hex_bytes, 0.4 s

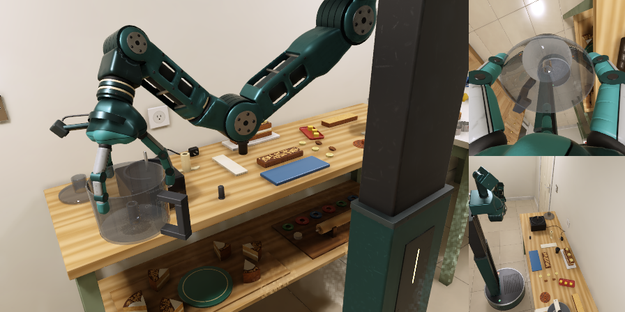R -213 314 598, 0 100 0, 29 0 96, 134, tips 0 -74 153, 66 38 153, -65 38 153. Base. Camera 619, -2 41 91, 100 5 0

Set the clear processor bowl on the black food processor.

7F27F080680080080032980080080080080D80080080080079E800775
